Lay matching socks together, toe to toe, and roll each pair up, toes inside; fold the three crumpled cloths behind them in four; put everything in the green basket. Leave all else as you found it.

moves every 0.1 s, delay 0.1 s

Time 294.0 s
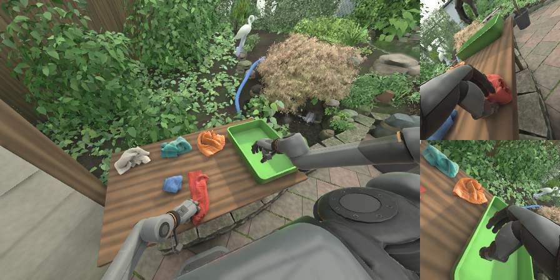C547 R565638357500600500467500594045t516516624i526577625m506578625r485578621e617530285 L484676299510599512436515425022t517472623i525436624m506433624r486437621e426615199

L500504500504500497500i500499500r500497500
L500504501503500498500t501496500i500501500m500501500r500504500
L500504502502500499500t501491498i500504499m500502500
L502503502499501501500t501485497i499507499m500503500
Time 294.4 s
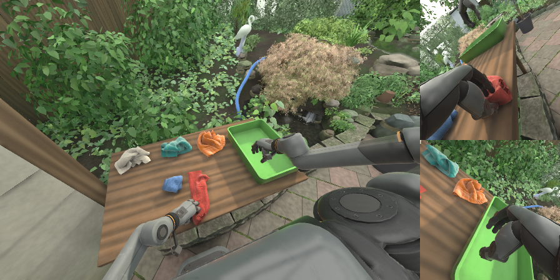C547 R565638357500600500467500594045t516516624i526577625m506578625r485578621e618530285 L484676299514598516437521426020t517472623i525436624m506434623r486436621e425614198

L502502502496501503500t501487497m500502500
L502501503492500507500i500505499m500502500r500502500
L503501503489500510500t501493498i500505499m500503500r500502500
L503501503487500511500t501493498i500506498r500503500
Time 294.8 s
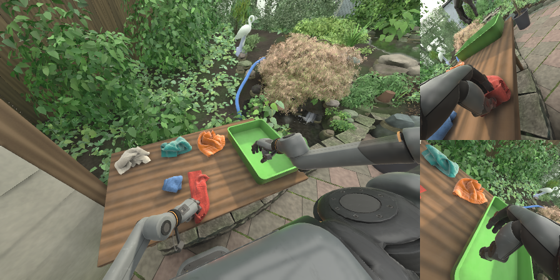C547 R565638357500600500467500594045t516516624i526577625m506578625r485578621e618530285 L485676300507599509435511425008t517462621i525440623m506437623r486439621e428616200

L503501503486500511500m500503500e510507525
L502501503487500511500t501492498i500506499r500502500
L501501502489501510500
L501501501491501508500t501491497m500503500r500501500
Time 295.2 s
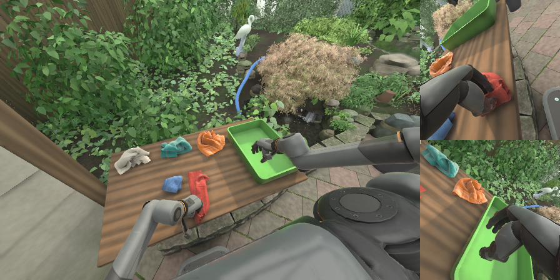C547 R565638357500600500467500594045t516516624i526577625m506578625r485578621e618530285 L485675301492599491436487424006t517462622i525442623m506439623r486442621e433619209

L501501500492501506500t501490497i500506498r500502500
L501502500493501505500m500503500
L501501501495501505500i499506498r500502500
L501501500496500504500m500503499
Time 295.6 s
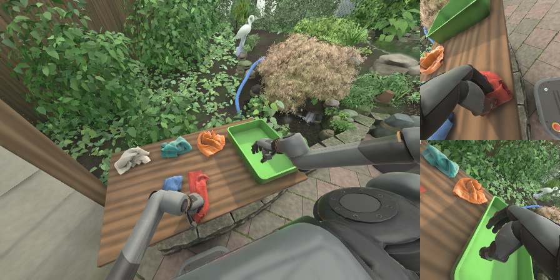C547 R565638357500600500467500594045t516516624i526577625m506578625r485578621e618530285 L486675301483597480437474427005t517462622i524442624m506440624r487444621e435620216

L501501499497501502500t501489496i499507498m500503499
L501502499498501501500r500501500
hold
hold
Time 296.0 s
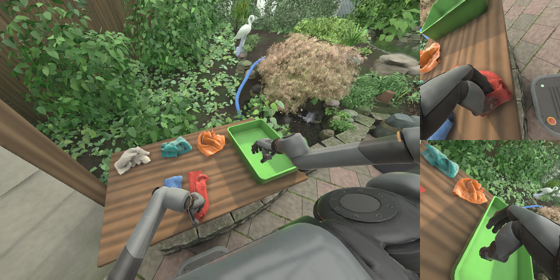C547 R565638357500600500467500594045t516516624i526577625m506578625r485578621e618530285 L486674301480595476439469427005t517463622i524443624m506440623r487445621e436620219

hold
Lm500503499
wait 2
L501500500497501502500e496499510
L502498502494500505500e494498521
L503497504492499507500e495497529
L504495505491499507500e498495533
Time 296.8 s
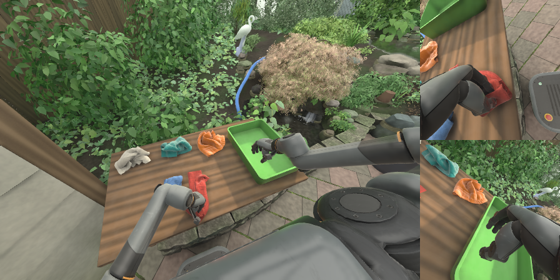C547 R565638357500600500467500594045t516516624i526577625m506578625r485578621e618530285 L486674301476593472440464429004t517463622i524443624m506441623r487445621e435620224

L505495505489499508500e502494536
L505495505488498509500e506493537
L505496506489498509500e506491537
L505497506489498508500e507488536
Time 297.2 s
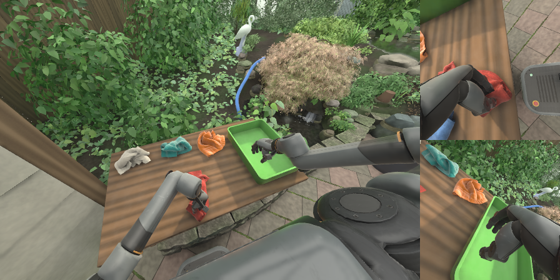C547 R565638357500600500467500594045t516516624i526577625m506578625r485578621e618530285 L487672303466584458448446435004t517462622i524443624m506441623r487445621e436617239

L504500507489498508500
L504501507490498508500r500501500
L504502507490498508500
L504502507489498507500
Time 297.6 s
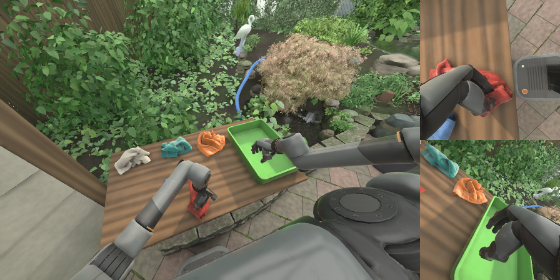C547 R565638357501600500467500594045t516516624i526577625m506578625r485578621e618530285 L489671305457571444457429443004t517462622i524443624m506441623r487445621e441612252

L504502507490499507500
L504503507491499506500
L504502507492499505500
L503501504494499504500
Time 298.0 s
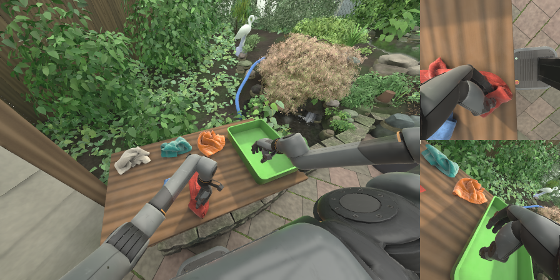C547 R565638357500600500467500594045t516516624i526577625m506578625r485578621e618530285 L490672308452556433467417455004t516462622i524443624m506441623r487446621e450606263

L501501502497499503500
hold
L500500500
hold
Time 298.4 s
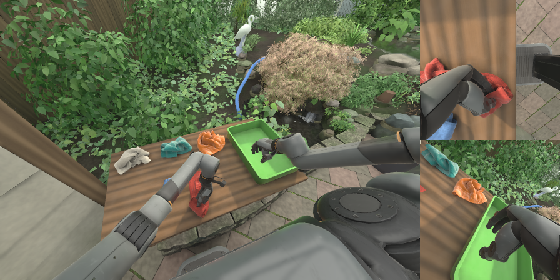C547 R565638357500600500467500594045t516516624i526577625m506578625r485578621e617530285 L491672309450550429472413459004t516462622i524443624m506441623r487446621e454602268

hold
hold
L500500499
hold
hold
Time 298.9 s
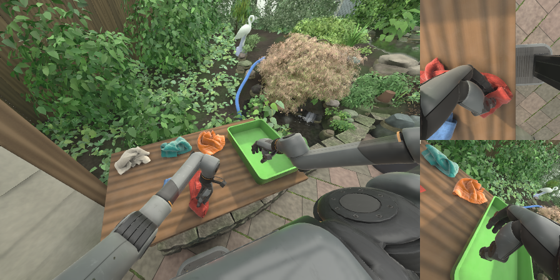C547 R565638357500600500467500594045t516516624i526577625m506578625r485578621e618530285 L491672309450550429471413459004t516462622i524443624m506441623r487446621e454603268

hold
L500500500503501497500
L500500501507501494500
L499499501511500492500t502493498i500504499m500502500r500498500
L499499500513500491500t501501500i500498500m500498501r499494500
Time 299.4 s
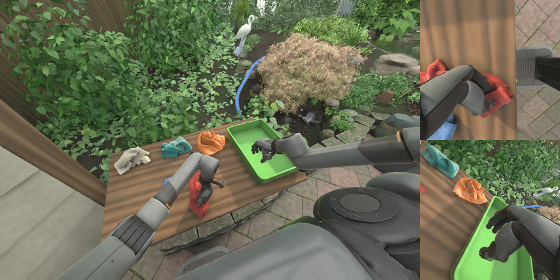C547 R565638357500600500467500594045t516516624i526577625m506578625r485578621e617530285 L491672309452556432467417455004t516462622i524443624m506441623r487446621e451605265

L500499499514500490500t500508502i501493501m500495501r499492499e482518471
L501500500515499490500i501495501m500497501r499493500
L501500500516499490500t500512501i501491500m500494500r499492500
L501500499515499490500t500504500i500498500m500498500r500497500
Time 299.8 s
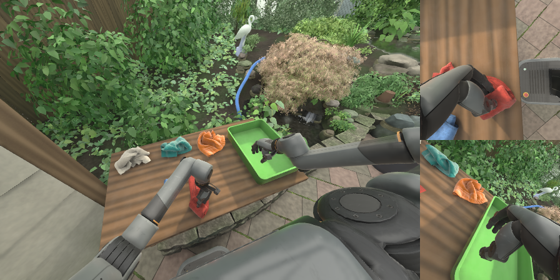C547 R565638357500600500467500594045t516516624i526577625m506578625r485578621e618530285 L492672310462575446457434439014t517468623i525438625m506437625r486439621e444612253

L500500499514499491500t500504500i500496500m500496500r500495500
L499500499513500491500
L499501499512500491500i500498500
L499501499512500492500t500501500i500498500m500498500r500498500
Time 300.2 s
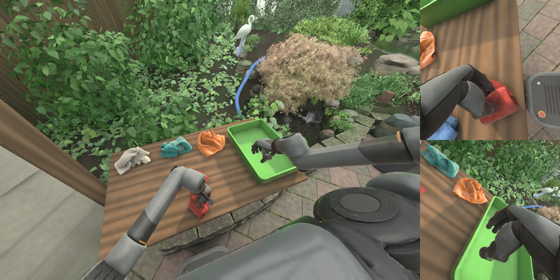C547 R565638357500600500467500594045t516516624i526577625m506578625r485578621e618530285 L492673310475590464449456426024t517474624i525433625m506433625r486433621e437616241

L499501499512500492500t500501500
L499501499512500492500t500502500
L499501498512500492500i500499500m500499500
L499501498512500492500t501501500e494502472
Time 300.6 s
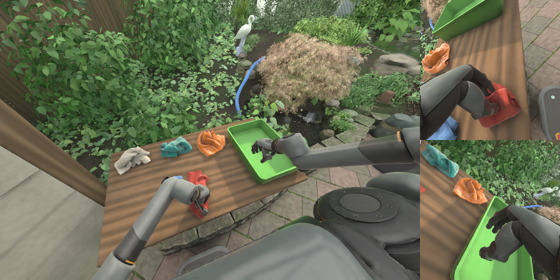C547 R565638357500600500467500594045t516516624i526577625m506578625r485578621e618530285 L493673311487597481445477420027t516475624i525432625m506431625r485431621e432618230

L499501498512500492500e500502470
L498501497512500492500i500501500m500501500e504502468
L498500497512500492500e507501468
L498501497511500492500t500498500r500502500e507500471
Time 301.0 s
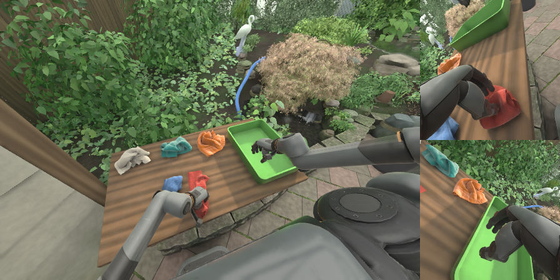C547 R565638357500600500467500594045t516516624i526577625m506578625r485578621e618530285 L493673310499600499443498418028t517476624i526431625m506431625r485431621e431619217

L498502498509500493500t500499500r500501500e504499478
L498502498507500495500t500499500e502498485
L499502499504500497500t500499500
hold
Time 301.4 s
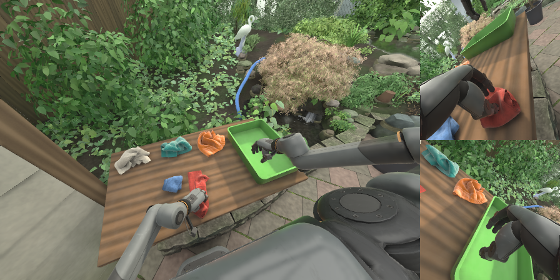C547 R565638357500600500467500594045t516516624i526577625m506578625r485578621e618530285 L492673310509599513444516419026t517475624i525432625m506432625r486432621e433618208

hold
hold
L500499500499500501500
L501495500498500502500
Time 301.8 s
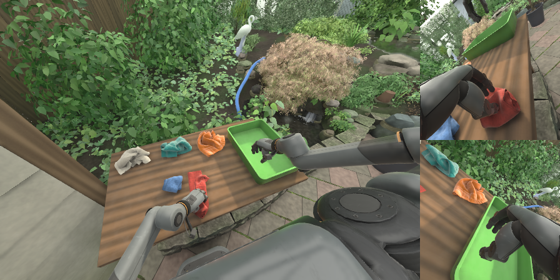C547 R565638357500600500467500594045t516516624i526577625m506578625r485578621e618530285 L492673310510599514444517419026t517474624i525432625m506432625r486432621e433618207

L501491501497501502500
L501489501496501502500
L501487501496500502500
L500485501497499502500t500502500i500499500m500499500r500498500
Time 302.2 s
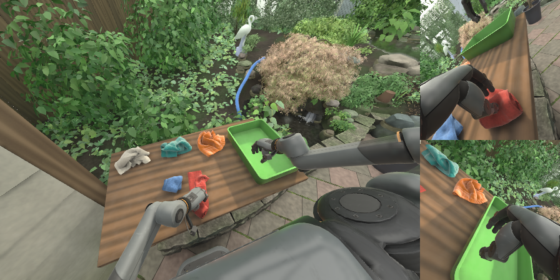C547 R565638357500600500467500594045t516516624i526577625m506578625r485578621e618530285 L492669310507599510443512419026t517474624i525432625m506432625r486432621e434619208

L496484500497499502500
L492485499497498502500t500503500i500498500m500498500r500497500
L486483499498495502500i500498500m500498500
L481481498498493502500t500502500i500498500m500498500r500498500
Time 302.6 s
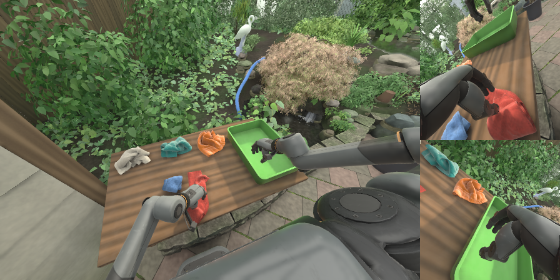C547 R565638357500600500467500594045t516516624i526577625m506578625r485578621e618530285 L490662310503600506445507417029t517476624i526431625m506431625r485430621e436619209

L477481497497492501500t500502500i500497500m500498500r500498500
L474482497497492501500m500498500e495499494
L473483497498492501500t500503500i500497500m500497500r500498500e494498495
L475484498498492501500e496498495
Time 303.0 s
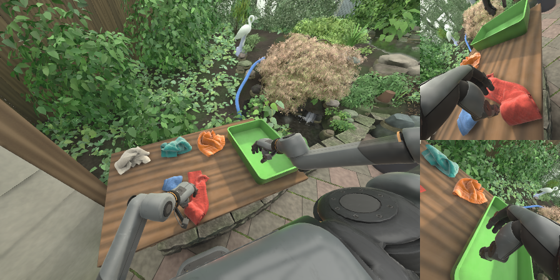C547 R565638357500600500467500594045t516516624i526577625m506578625r485578621e618530285 L479654309501600502456503410034t517478624i526428625m506428625r485428621e435619206

L480486498498493501500t500503500i500498500m500497500r500497500e498499497
L484489498499495501500
L491494499499497501500i500499500
hold
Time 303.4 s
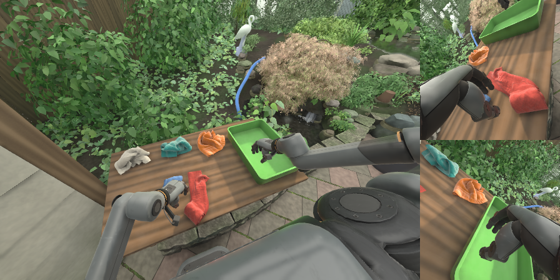C547 R565638357500600500467500594045t516516624i526577625m506578625r485578621e618530285 L471648308500600500464500407039t516481624i526426625m506425625r485425621e434618204

hold
hold
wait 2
L500500501
hold
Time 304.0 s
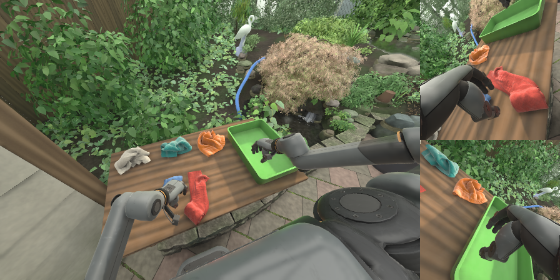C547 R565638357500600500467500594045t516516624i526577625m506578625r485578621e618530285 L471648308500600500465500406040t516481624i526425625m506425625r485425621e434618204

hold
hold
L500499500
L502498500501501499500
L505496501503504498500
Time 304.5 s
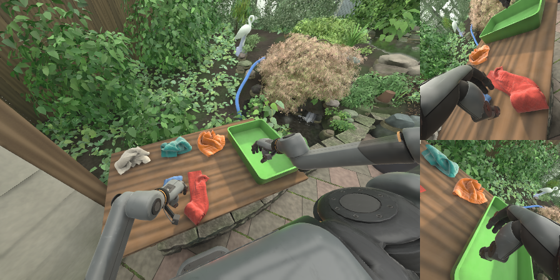C547 R565638357500600500467500594045t516516624i526577625m506578625r485578621e618530285 L471648308500600500464500407040t516481624i526425625m506425625r485425621e434618204

L509493501504507498500e492498501
L513490501505509497500e488498503
L517487500507511495500e487497503
L519484499508512494500e485496502
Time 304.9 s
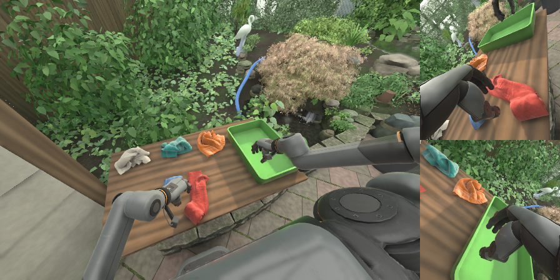C547 R565638357500600500467500594045t516516624i526577625m506578625r485578621e618530285 L476644309504600506454508411040t516481624i526425625m506425625r485425621e431617205

L521480499509514493500e483495504
L523477497510515492500e481494505
L523475495511516490500e479493505
L523472493511516489500e477491505
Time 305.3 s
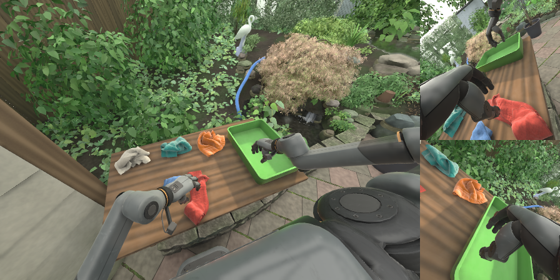C547 R565638357500600500467500594045t516516624i526577625m506578625r485578621e618530285 L486635308518597518438526425040t516481624i526425625m506425625r485424621e424615206

L520470492511514488500e475489506
L517469492510513487500e474488506
L513468493510511486500e473486507
L508467495509508486500e473484507
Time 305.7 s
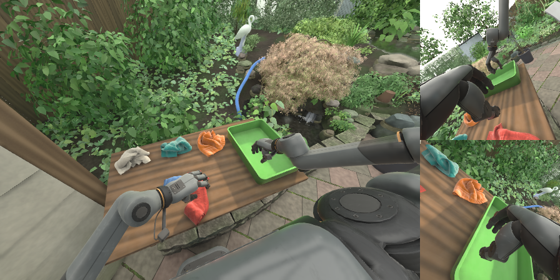C547 R565638357500600500467500594045t516516624i526577625m506578625r485578621e618530285 L495621305540588527431548445040t516481624i526425625m506425625r485424621e413611209

L502468498507505486500e473482507
L497470502506502486500e473480507
L490475507504499487500e474478507
L484480512502495489500e475476506
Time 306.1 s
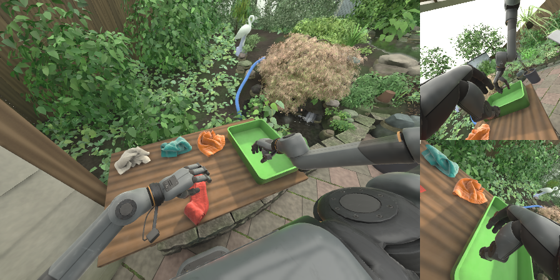C547 R565638357500600500467500594045t516516624i526577625m506578625r485578621e618530285 L496607305558575533440566455040t516481624i526425625m506425625r485424621e401603212

L478485518499492492500e477476505
L472492522497489494500e479475504
L467501524495486496500e479473503
L462509525493483499500e481472502
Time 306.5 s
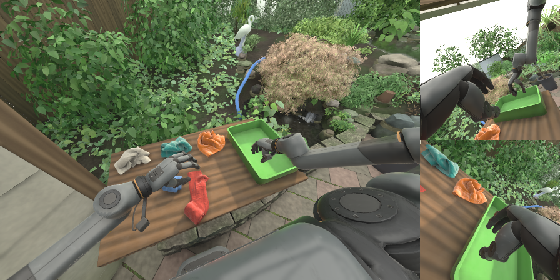C547 R565638357500600500467500594045t516516624i526577625m506578625r485578621e618530285 L485602313561569539454571446040t516481624i526425625m506425625r485424621e390592215

L457516524491482502500
L453522521489482505500
L449527518487482508500e486471501
L446531513486482509500e488472499
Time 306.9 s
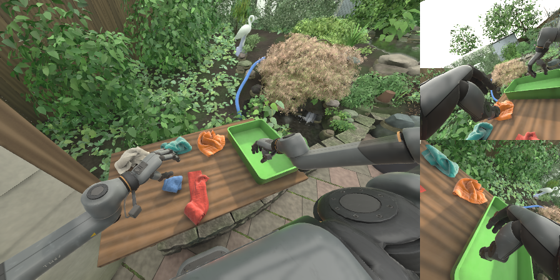C547 R565638357500600500467500594045t516516624i526577625m506578625r485578621e618530285 L466610324547577543468560426040t516481624i526425625m506425625r485424621e383580216

L447534505485484511500e490474498
L447532499485485511500e492475498
L449531493484486511500e493475498
L451528489485487511500e495478498
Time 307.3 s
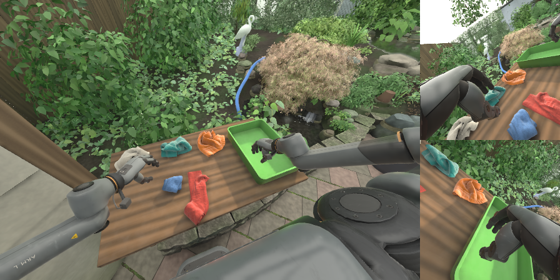C547 R565638357500600500467500594045t516516624i526577625m506578625r485578621e618530285 L441625325525591532481537409040t516481624i526425625m506425625r485424621e378568215

L455525486485489510500e496481497
L460522484486491509500e497483497
L466518483487493508500e497483498
L471515483489494506500e498486497
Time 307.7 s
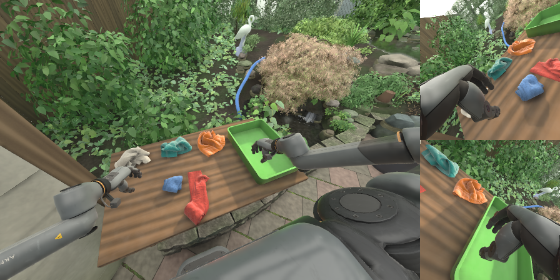C547 R565638357500600500467500594045t516516624i526577625m506578625r485578621e618530285 L422636318508599514492514401040t516481624i526425625m506425625r485424621e377560214

L477510486491495505500e499490498
L483507489493496504500
L489505492495497503500
L495502496
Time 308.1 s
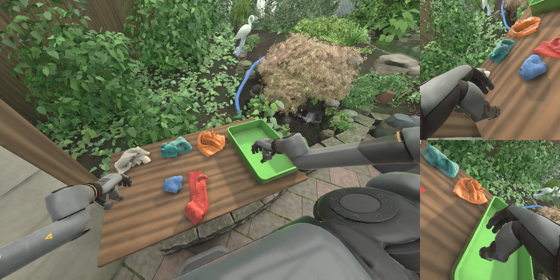C547 R565638357500600500466500594045t516516624i526577625m506578625r485578621e618530285 L412641312501600501498501400040t516481624i526425625m506425625r485424621e376555213

L499500499
hold
hold
R495501499500497500500t500501500i500499500m500499500r500499500 L506501499499502500500t500502500i500498500m500498500r500499500
R490502498500494500500i500499500r500498500 L512503498499503500500r500498500
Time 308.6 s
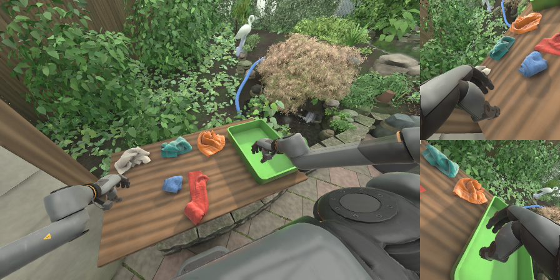C547 R565638357500600500467500594045t516516624i526577625m506578625r485578621e618530285 L411641311500600500499500400040t516481624i526425625m506425625r485424621e376554213

R486503497500491500500t501505500i500498500m500498500 L517503498500503500500t500503500i500497500m500497500r500497500
R484503497500490500500t500502500i500498500m500498500r500498500 L519504498499504500500
R482504496500489500500t500504500i500498500 L521504497499505500500t500504500i500496500m500497500r500497500
R480504496500487500500t500500499m500498500 L524504497499506500500t500502500i500498500m500499500
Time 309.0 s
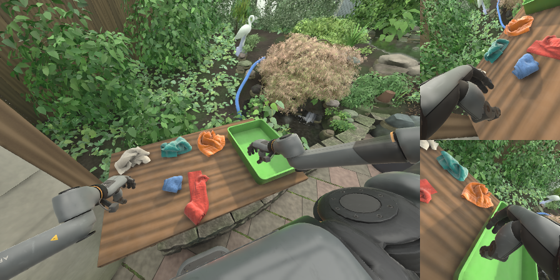C547 R559639356501600500455500590040t517519624i526576625m506576625r485576621e617532287 L418642310500600499494499400045t516484624i526423625m506422625r485422621e376557214

R479504496500486500500t500500499i500499500r500499500 L527505496499507500500t500504500i500496500m500497500r500496500
R477504496500485501500t500499500r500498500 L528505497499507500500t500502500i500498500m500498500r500498500
R477505495500485501500t500500501i500499500m500499500 L529505496499507500500t501504500i500496500m500496500r500496500
R475505495500484500500t500501501i500498500m500498500r500498500 L531505496499507500500t501502500i500499500m500498500r500499500
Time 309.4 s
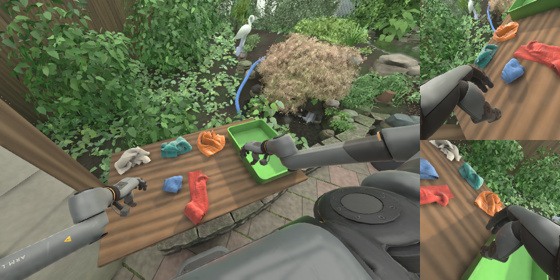C547 R550641354500600500438500578038t517520623i526574625m506574625r485575621e616535291 L429644309499600498484498401052t516487624i527419625m506419625r484419621e377562217

R474505494500483500500t500504500i500497500 L533506495499508500500t500504500i500496500m500496500r500496500
R473505494500483500500t500502500i500498500r500499500 L533506496499508500500t500502500i500498500m500498500r500498500
R473506494500483500500r500499500 L533506496499508500500t500505500i500496500m500496500r500496500
R472506495500482500500t500501500m500499500r500498500 L533507496498508500500t500502500i500498500m500498500r500498500e506516517
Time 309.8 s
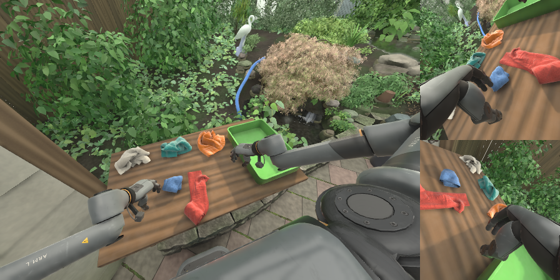C547 R539644352500600500420500560034t517522624i526572625m506572625r485573621e613538297 L443647307499600496473496404059t517491624i527416625m506416625r484415621e379570222

R472507494500482500500i500499500 L534507495498508500500t500505500i500496500m500496500r500496500e507516518
R472507494500482500500i500499500 L533507496499508500500t500502500e509517517
R472507494500482500500t500505499i500497499m500498499r500499500 L532507496499508500500t500504500i500496500m500496500r500496500e510517516
R472507494500482500500t500502500i500498500m500498500r500499500 L531507496499507501500e511517516
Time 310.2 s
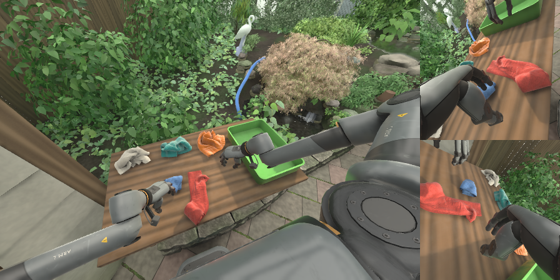C547 R526646349500600500407500536032t517522624i526571625m506572625r485571621e604537308 L458649305498600494461494408066t517495624i527412625m506412625r484412621e382577229

R473507494499483500500t500505499i500498500r500499500 L530508496499507501500t500504500i500496500m500496500r500496500e512516516
R474507494499483500500t500500501m500498500r500498500 L529508496499507500500e512515515
R474508494500484500500t500502500m500499500 L527508496499506500500t500504500i500496500m500496500r500496500e512514514
R475508494500484500500t501506499i500497499m500498499r500498500 L524508496499506500500t500503500
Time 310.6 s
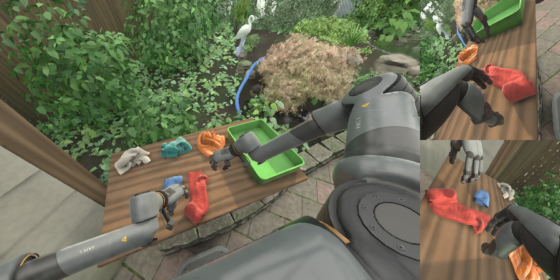C547 R514650347500600500401500510026t517526623i526569624m506569625r485570621e591537319 L471653303496600493451492413074t517498624i528408625m506408625r483408621e387584236

R476508494500485500500t500500499i500499500m500499500 L522508497500505500500t500504500i500497500m500496500r500497500
R478509494500486500500t500499500i500499500m500498500r500499500 L520508497500505500500t500503500i500497500r500497500
R480509495500487501500t500501500m500499500r500499500 L516509498499504500500t500503500i500497500m500497500r500497500
R482509495500488500500t500500501m500498500r500498500 L512509499499503500500t500503500i500497500m500497500r500497500
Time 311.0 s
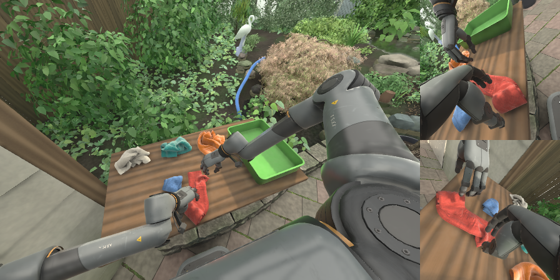C547 R504654344500600500401500487023t517528623i525568624m506568624r486568621e579538326 L481657301495600493444491417082t516503624i528404625m506404625r483404621e392590241

R484510495500490500500t500502500i500499500m500499500 L508509499t500503500i500497500m500497500r500497500
R485510496500491500500t500507498i500495499m500497499r500499500 L506509498500501500500
R487511495500492500500t500501500i500501500m500499500 L503511499
R489513495500493500500t500498500i500500501 L501512499501500499500
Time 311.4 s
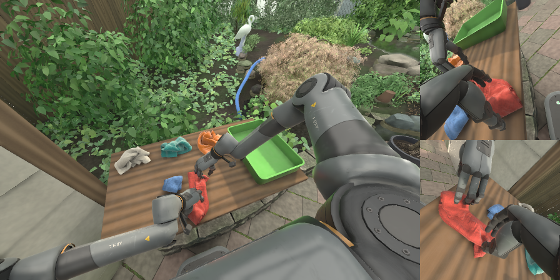C547 R497658342500600500404500471020t517530623i525566624m506566624r486566621e569541329 L485661301494600492442490419089t516506624i528400625m506401625r483401621e395593243

R490516496500493500500t500495501i500501501m500501501 L499514500
R490519496500493500500 L499515500501500499500
R490520496500494501500 L500516500502500499500
R491521496500495501500 L500516500502500499500
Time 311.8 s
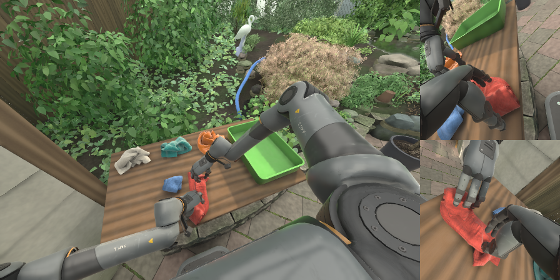C547 R492665340500600500408500461021t517528623i525566625m506566625r486566621e562547331 L485667301496600493442492419090t516506624i528400625m506400625r483400621e397595241

R492520496501495500500 L500516499501500499500
R493518496501495500500 L500514499501500499500
R494515497500496500500 L499512499502500499500
R495511498500497500500 L500509500
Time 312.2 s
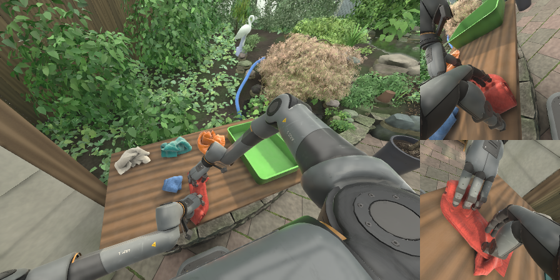C547 R488674338500600500411500454022t517528623i525566625m506566625r486566621e556555331 L485674301497600495442494419090t516506624i528400625m506400625r483400621e399598238

R498506498 L500505500
R500502499
Ri500501500 Lm500499500
hold
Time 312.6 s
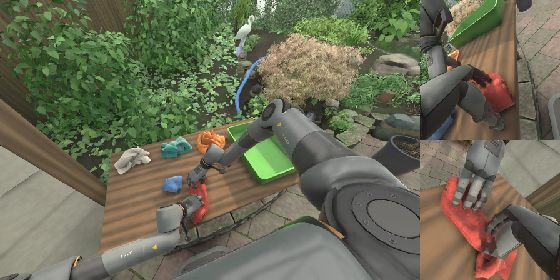C547 R487677338500600500413500451022t517527623i525565625m506566625r486566621e554558331 L485676301498600497442496419090t516506624i528400625m506400625r483400621e399599237

hold
Rt500501501 L499501500t500498501m500501500r500504500
Ri500501500m500501500 L499501499t501492502i500503501m500502500r500505500
L498501497500500500500t500498500i500503500m500499500r500503500
R500502500 L497501496t500496501i500502501m500501500r500502500e496497498
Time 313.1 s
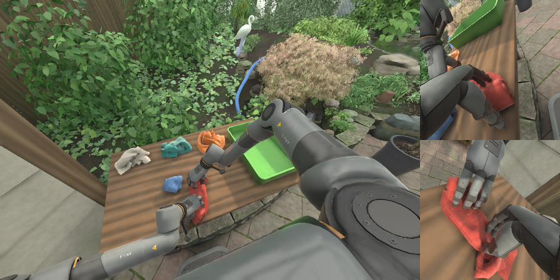C547 R487676338500600500413500451022t517527624i525566624m506566625r486566621e554558331 L485676301498600497442496419086t517503625i528400625m506401625r483404621e399599237

L496501496500500499500t500503499i500501500m500503500
Rt500501499 L495502495t500499499i500503500m500505500
L496502495501500500500t500500499i500502499m500505500r500502500
L496501495t500499499i500503499m500505500r500502500
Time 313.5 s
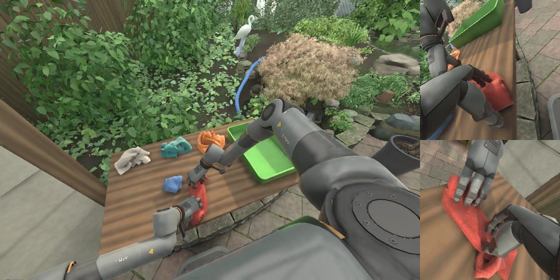C547 R487676338500600500413500451022t517527624i525566624m506566625r486566621e554558331 L483676299499600498442498419083t517502624i528402625m506402624r483405621e398598235

Rt499501500 L496501494500500500500t500497499i500504499m500505500r500503500
L496501495500500499500t500496500i499506500m500505500r500503500
L497501496t500495500i499507500m500505500r500504500
L497501497500500500500i500504500m500502500r500505500
